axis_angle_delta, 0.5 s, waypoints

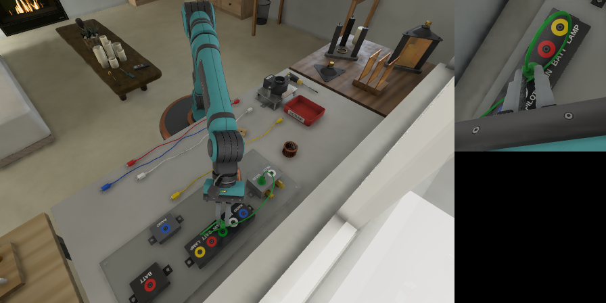R 765 -572 892, 34 -46 -82, -80 -61 0, 13. Camera 952 -745 1533, -43 45 -78, 74 67 -1

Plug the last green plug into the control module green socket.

position: 0.4 -0.5 -2.6; rotation: -0.74 -0.56 0.37 0.2; gripper: 0.0
